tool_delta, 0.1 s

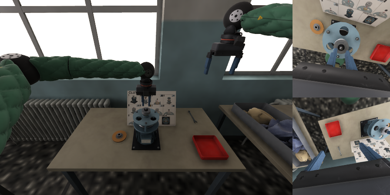R 342 160 509, 0 100 0, -100 0 0, 110. L -2 381 568, -1 100 0, 100 1 -1, 26. Base. Head 0 30. Camera 701, 0 51 86, 100 0 0

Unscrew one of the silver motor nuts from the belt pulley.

R500500500500500500500 L499499523 B500500500 E499500
